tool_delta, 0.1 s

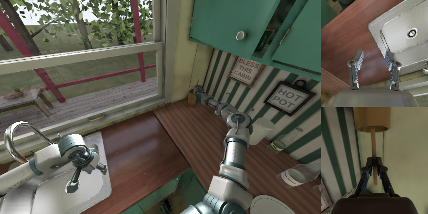R 315 528 841, 14 24 96, -99 1 15, 10. L -295 573 192, 0 100 0, -100 0 4, 59. Base. Camera 750, 0 67 74, 100 0 0

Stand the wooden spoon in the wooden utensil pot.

R505500499500500500490 L500500500500500500500 B500500500
